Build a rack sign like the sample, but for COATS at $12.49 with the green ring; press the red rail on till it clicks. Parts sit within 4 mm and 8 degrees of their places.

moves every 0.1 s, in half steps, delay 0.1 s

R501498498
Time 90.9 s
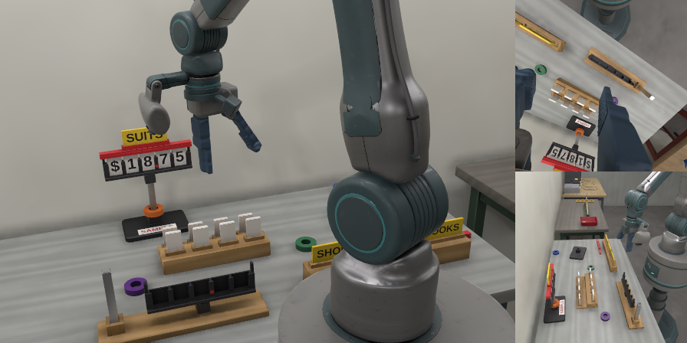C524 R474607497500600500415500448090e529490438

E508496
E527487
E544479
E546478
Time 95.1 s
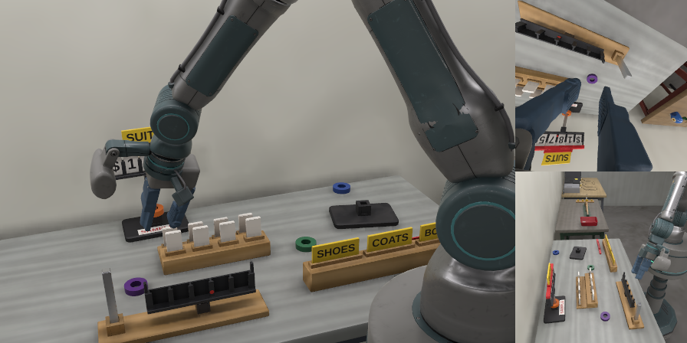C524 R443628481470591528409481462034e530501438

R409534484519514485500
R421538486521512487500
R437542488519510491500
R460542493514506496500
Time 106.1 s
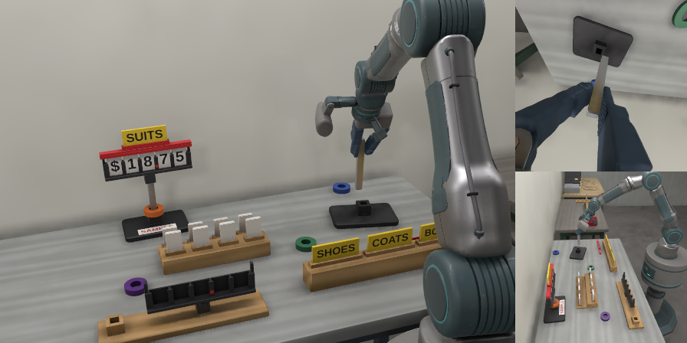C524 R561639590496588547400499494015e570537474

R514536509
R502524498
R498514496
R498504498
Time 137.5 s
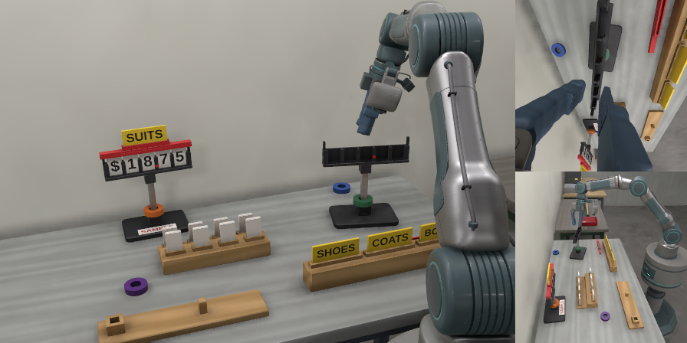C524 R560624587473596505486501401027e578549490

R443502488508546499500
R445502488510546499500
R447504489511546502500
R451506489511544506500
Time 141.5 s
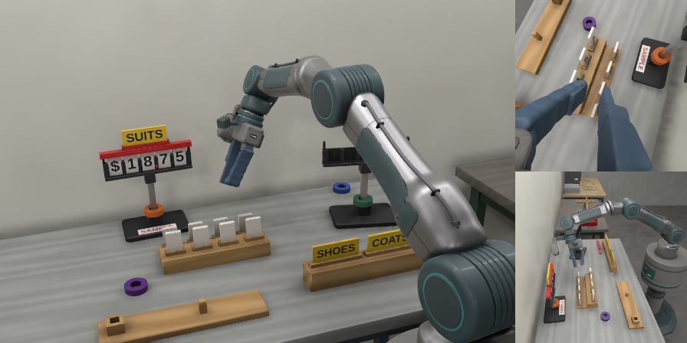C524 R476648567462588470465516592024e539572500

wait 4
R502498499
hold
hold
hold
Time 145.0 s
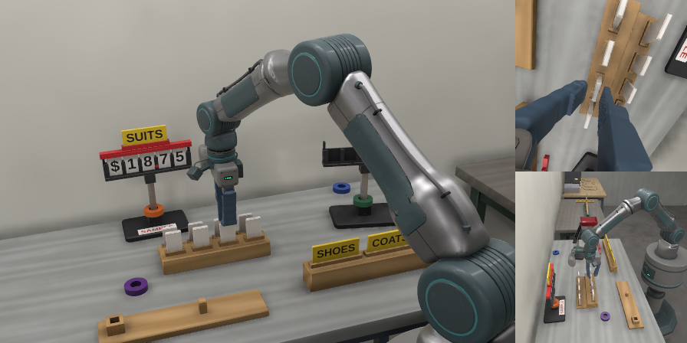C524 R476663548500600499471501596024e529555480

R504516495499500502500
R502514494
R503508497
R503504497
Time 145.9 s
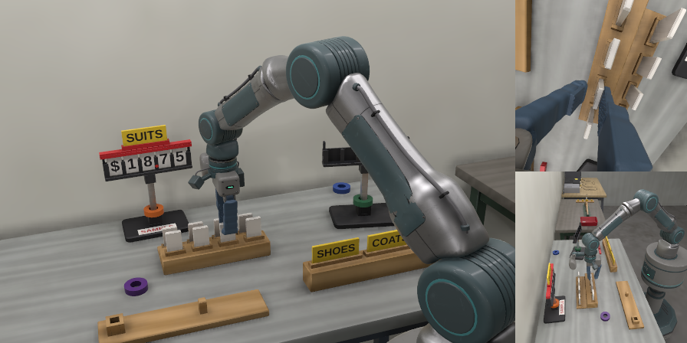C524 R476668547500600499471501596024e528556480

hold
hold
hold
hold
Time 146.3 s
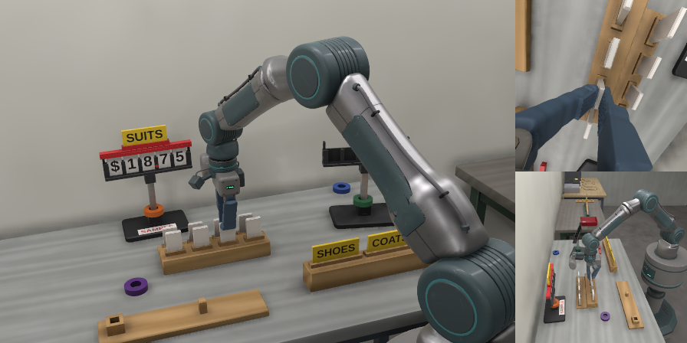C524 R477668547500600499471501596006e528556481

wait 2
R502478499
R502456499500498500500
R508430502502494501500
R515418506505486504500
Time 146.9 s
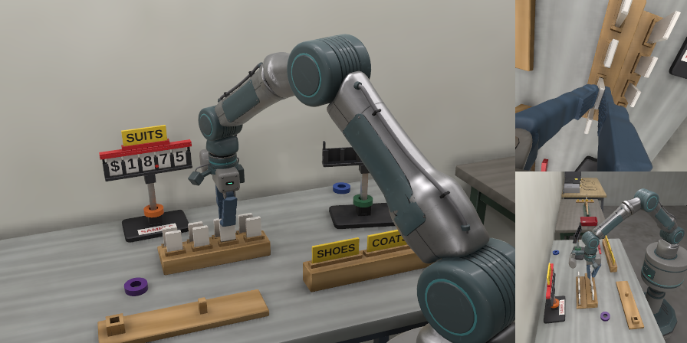C524 R477664547500600499471501596006e529555479

R522418511511474506500
R526428516514464507500
R529440519518458508500
R532448521521458508500
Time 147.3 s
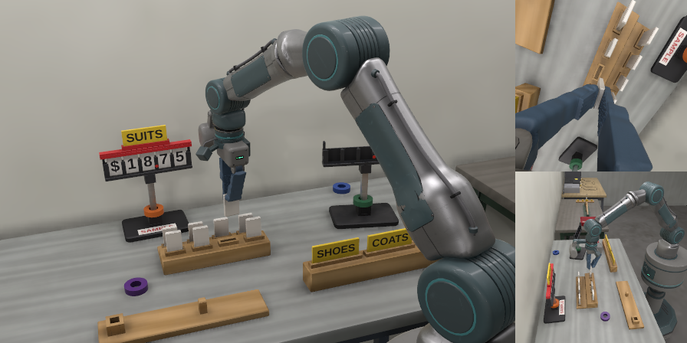C524 R480648549495600506455493589006e536546474

R534454521522458506500
R536460521522460504500
R537464521524460499500
R537468522524460498500
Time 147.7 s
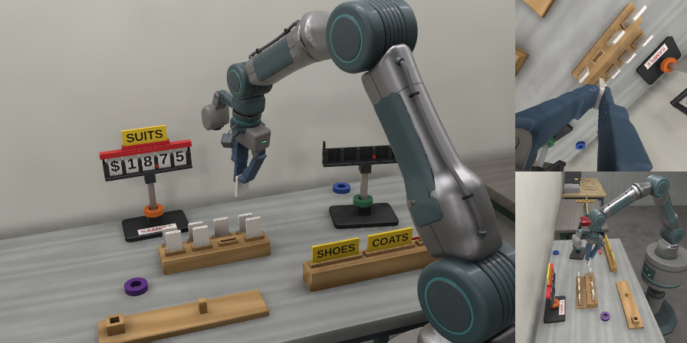C524 R487638554487597518431478569006e544539468

R536470522523460496500
R537472522524460495500
R538474521523462492500
R538476520525462491500
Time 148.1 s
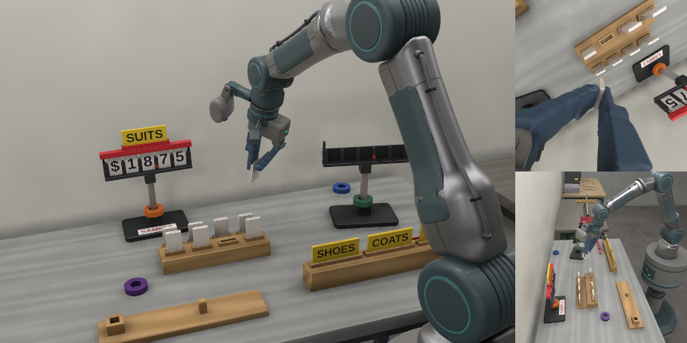C524 R494632559482594530414470541006e551534463

R536478521525462488500
R538480522524462484500
R538480522522462483500
R539480520521462483500
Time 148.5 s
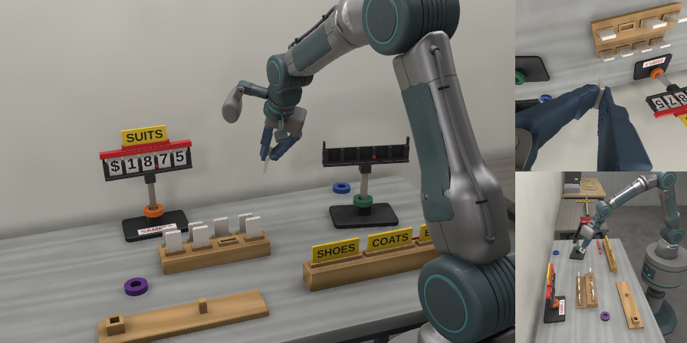C524 R502628564479589541404473510006e555531459

R539482519517462479500
R539480520515462477500
R539482519509462474500
R542482518505462475500
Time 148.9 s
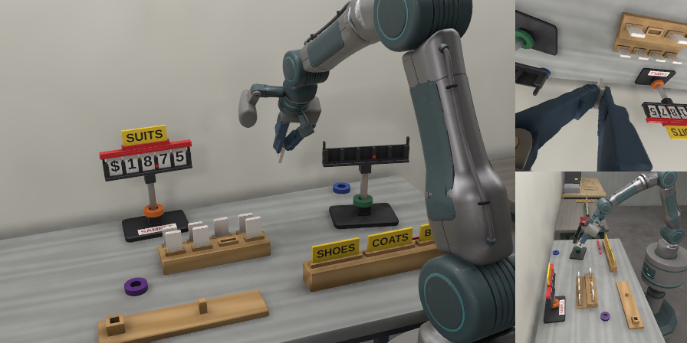C524 R510625569479586547403488479006e559530458

R541484518502464474500
R540484518499462472500
R541484516495462472500
R541484517492462473500
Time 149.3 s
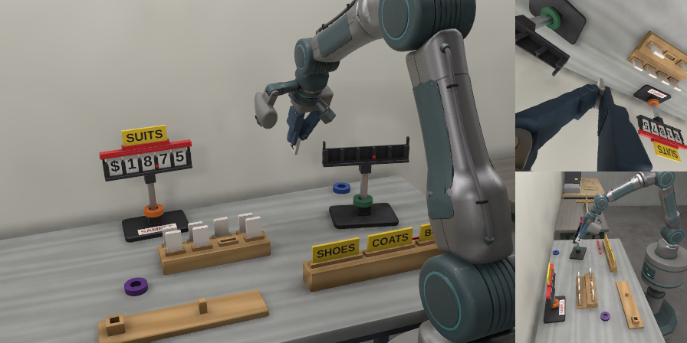C524 R519622573483589543412506453006e561531460

R540484516491462474500
R541484516491462477500
R543482516488462478500
R543482515487460479500
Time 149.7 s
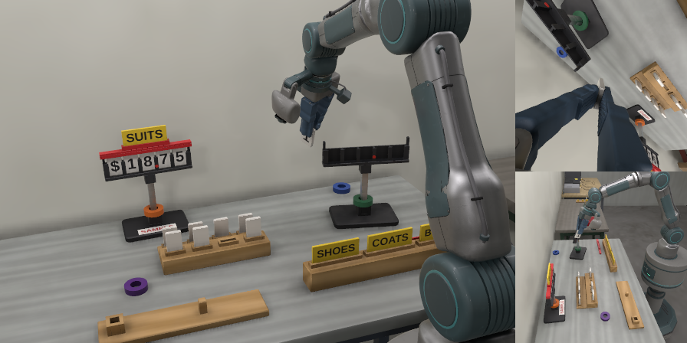C524 R527619577489594533431517430006e561533466

R542482516485460481500
R544482517484460482500
R546482518481460483500
R548482518481460487500
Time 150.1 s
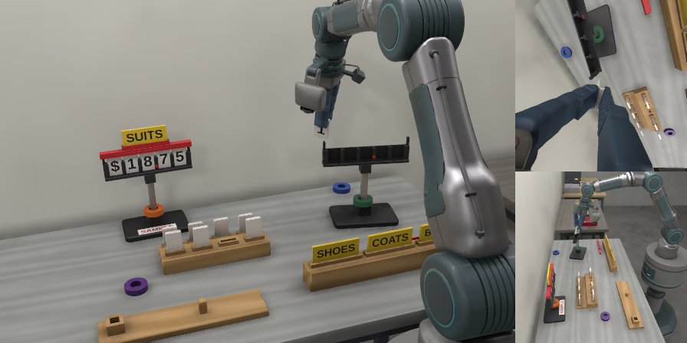C524 R537615581494598521457516411006e562538475

R550482520481460488500
R554484522481460491500
R554494521482462494500
R549508519483468494500
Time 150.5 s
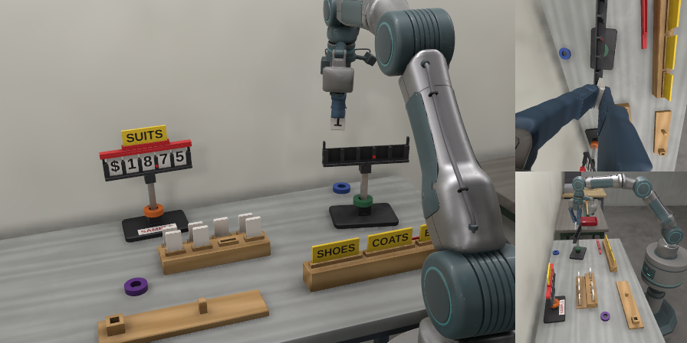C524 R547612586499600505487505401006e564548488

R533522512490478497500
R514532506494488498500
R504526498
R500518498
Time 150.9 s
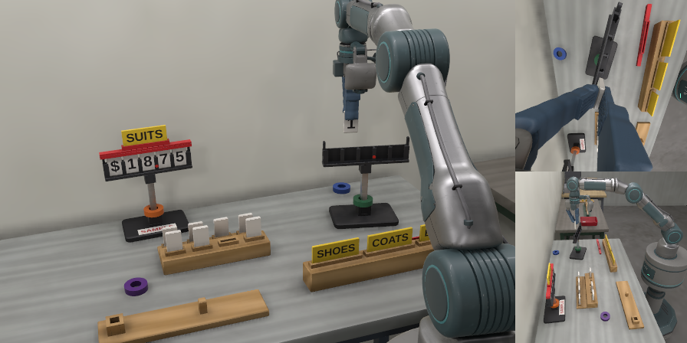C524 R555617589500600496504496400006e566557497

hold
hold
hold
R498498496500498500500
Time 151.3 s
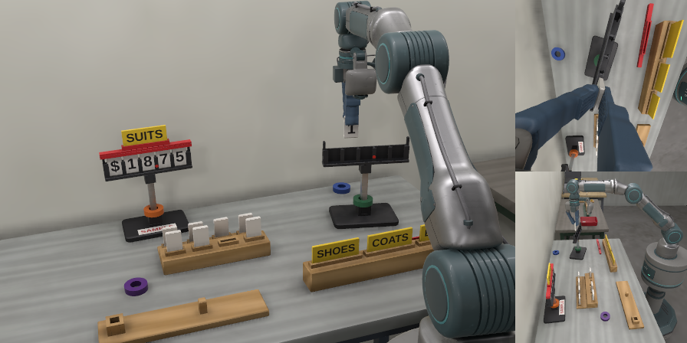C524 R555619589501600496504496400006e566557497

hold
R498510496500498500500
R498520496500498500500
R498526496
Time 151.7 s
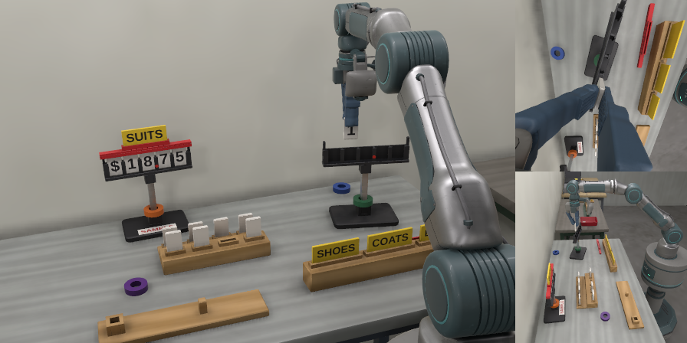C524 R555621589501600496506496400006e566557497

R498526496
R498520496
R498516496
R500520496
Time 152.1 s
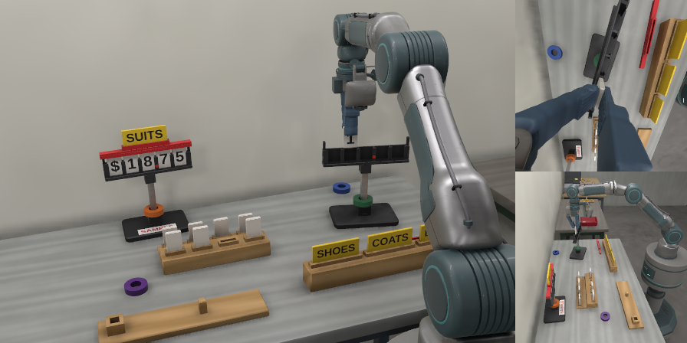C524 R555626589501600496506495400006e566557497

R500528496
R500532496
R498530498
R498520498
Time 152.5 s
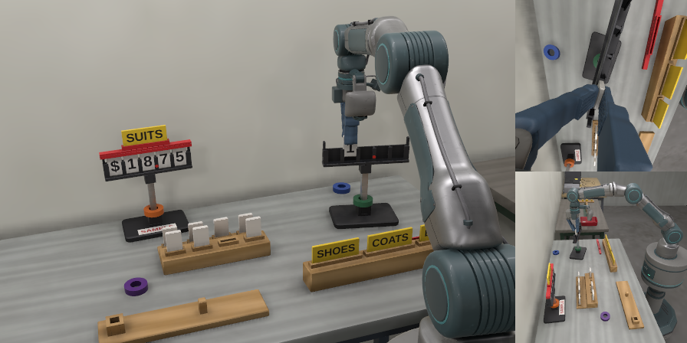C524 R555633589501600495506495400006e566558497

R500510496
R500502496
hold
hold
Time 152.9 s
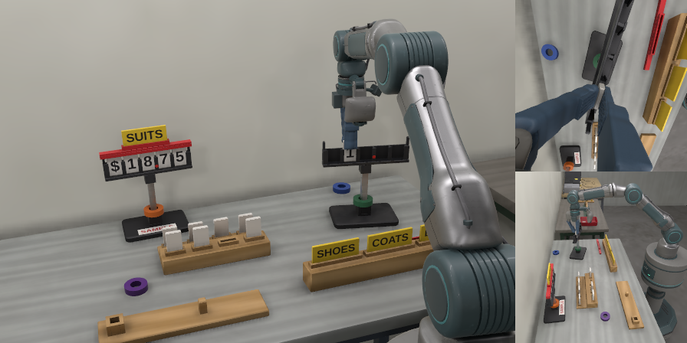C524 R555635589501600496506496400006e566558497

hold
hold
R498498496
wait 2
R498498496
hold
R498498496500498502513
hold
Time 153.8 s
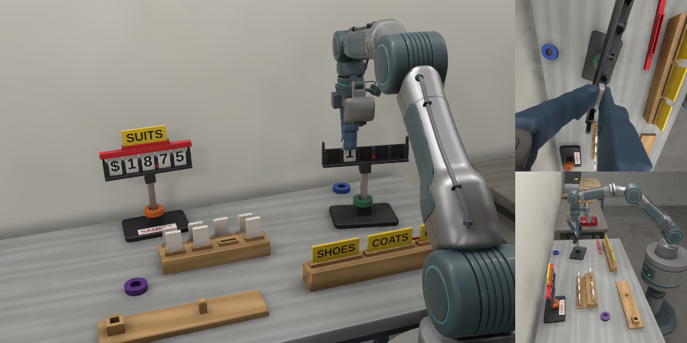C524 R554635589501600496506496400006e566558497

R500498496500500500500
hold
R500492496
R500480494
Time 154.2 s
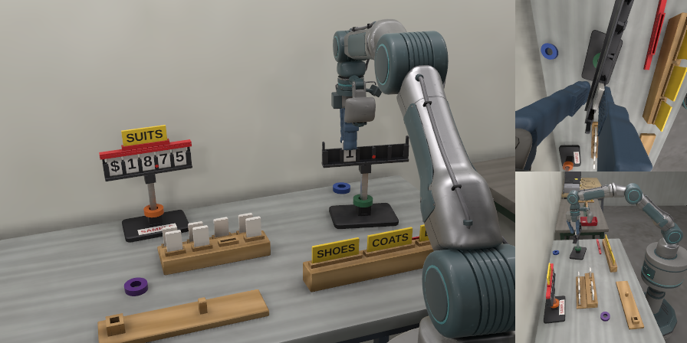C524 R554636589501600495507495400019e566558497

R496464492502500500500
R485446487504500502500
R467442484510498503500
R437462480520498505500
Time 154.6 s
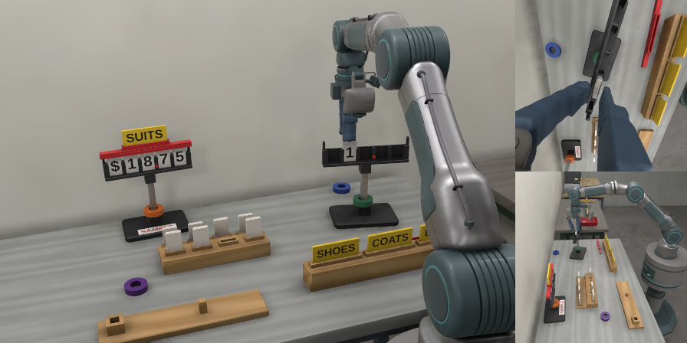C524 R553628588500600497507498400019e566555495

R413490474527496510500
R406508471533496512500
R412514475535496513504
R414518476535496513500
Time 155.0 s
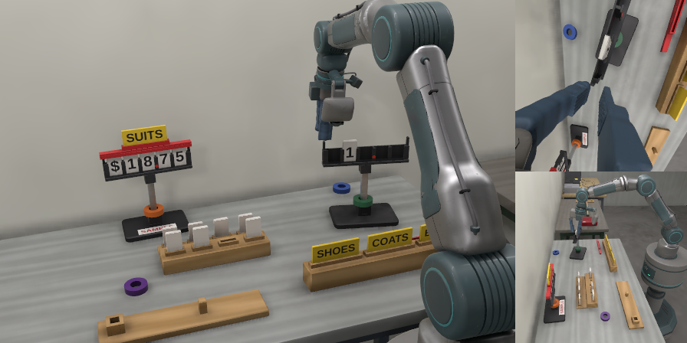C524 R535626583493598518509518402019e562543482

R412520477535496516500
R404520473534494516500
R401520472531494514500
R398522467521492511500
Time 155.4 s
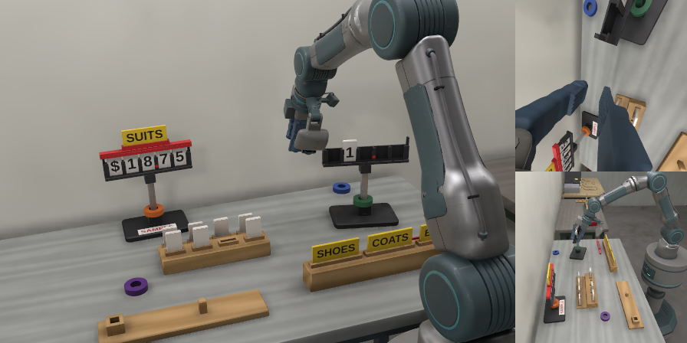C524 R516631578483590541509543410024e558536469

R396524467511492510500
R397526465505492507500
R397526465499492506500
R397524464493490505500
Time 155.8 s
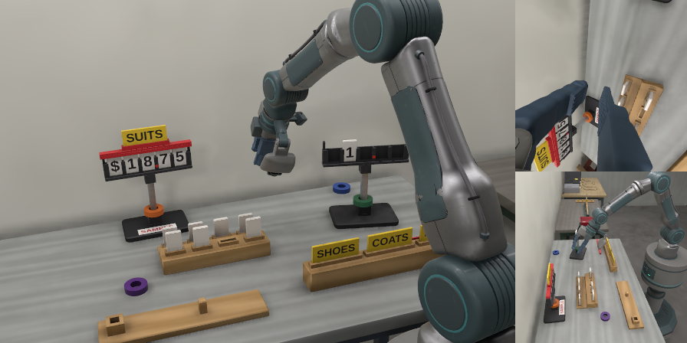C524 R494636572476585547511550414024e551536466

R400526463487490503500
R400526462479490501500
R403526461471488499500
R405524461466488497500
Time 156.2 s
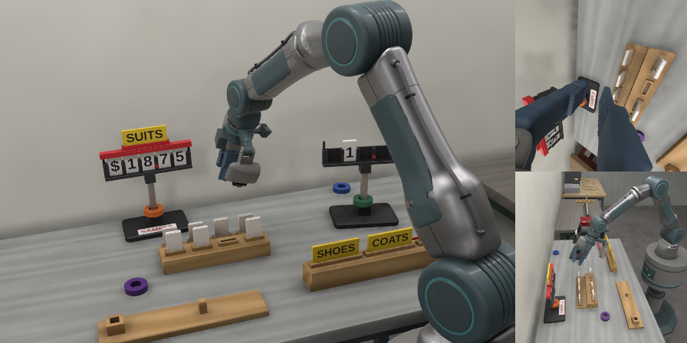C524 R473642564472590535516540410023e542541470

R409524463464490496500
R409526462464490496500
R410530464466490497500
R419536469471492498500
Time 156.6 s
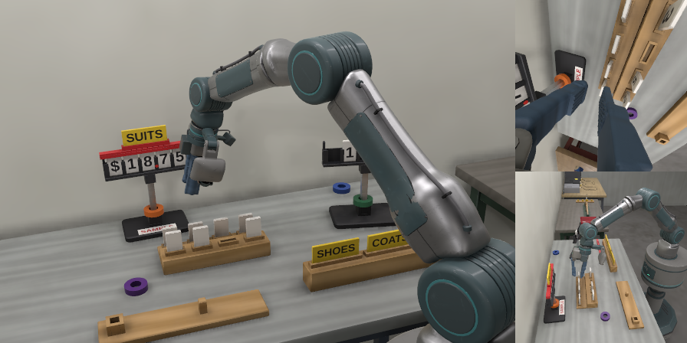C524 R453648556474596508524515404023e529554478

R436542475477494500500
R461540485485496500500
R481536493494498500500
R495524496
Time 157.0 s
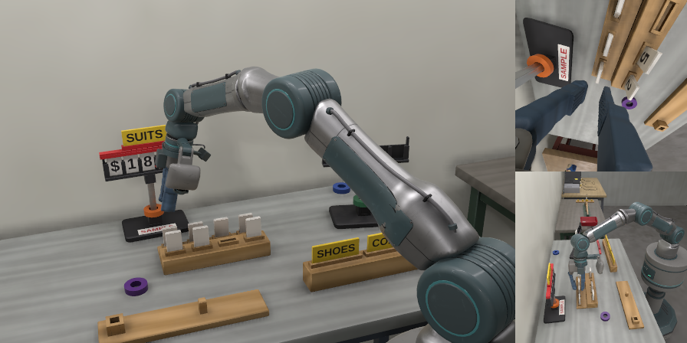C524 R441657552476597493528500404024e518571486

R501512498499500502500
R502504499
hold
hold
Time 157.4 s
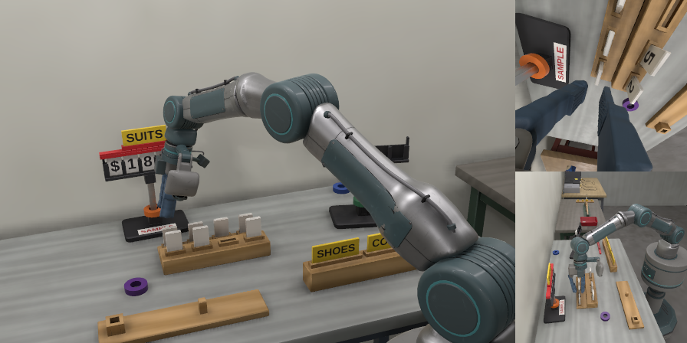C524 R440661552475597492528500404024e517573486

hold
hold
hold
R506496502
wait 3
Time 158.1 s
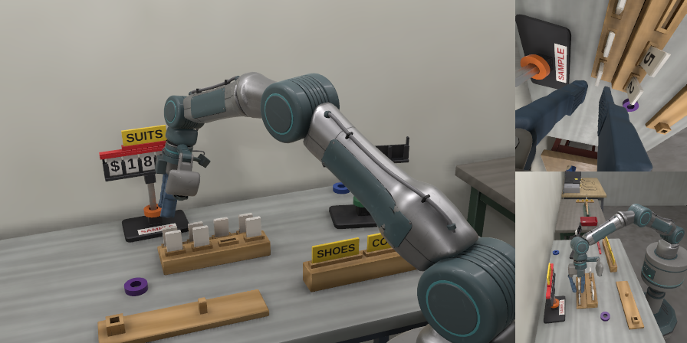C524 R441660552475597493528500404024e517573487

R502516499
R502536501
R501550502500498500500
R501546502
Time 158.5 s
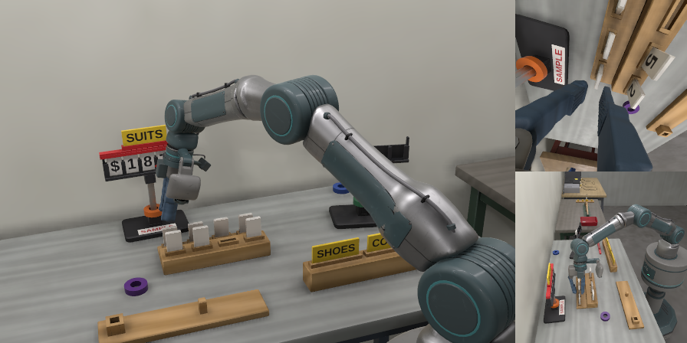C524 R441664552475597492528500404023e517575487

R502536501
R501522502
R501512502
R501508502
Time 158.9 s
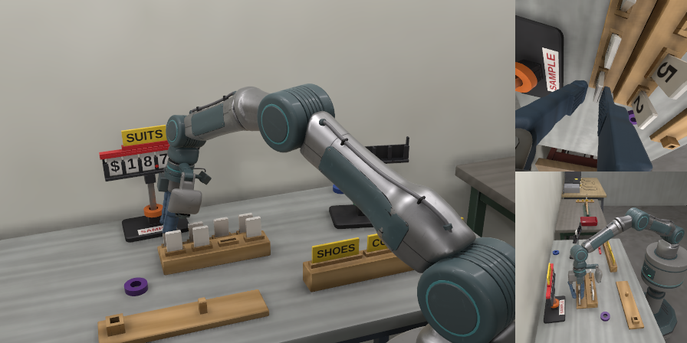C524 R440673553475597492529500404023e516579489

hold
hold
R502496499500500500476
hold
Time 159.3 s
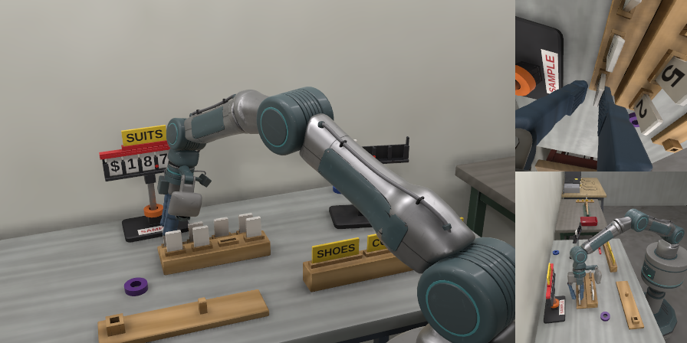C524 R440674554475597492529500404024e515580489

hold
hold
hold
hold
